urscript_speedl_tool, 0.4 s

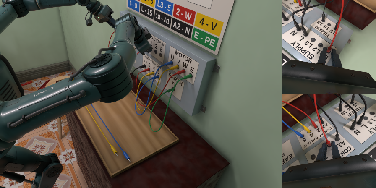R 45 364 783, 38 66 64, -49 -45 75, 17. L -95 365 996, 74 66 8, -48 45 75, 17. Base. Camera 1465, 3 62 79, 100 -5 0

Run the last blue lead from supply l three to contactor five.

speedl(in_tool([0.064, 0.004, -0.117, 0.00, 0.00, 0.00]), a=5) # right
rq_move(216) # right
speedl(in_tool([0.064, -0.004, -0.118, 0.00, 0.00, 0.00]), a=5) # left
rq_move(216) # left
set_base([0.000, 0.000, 0.000])
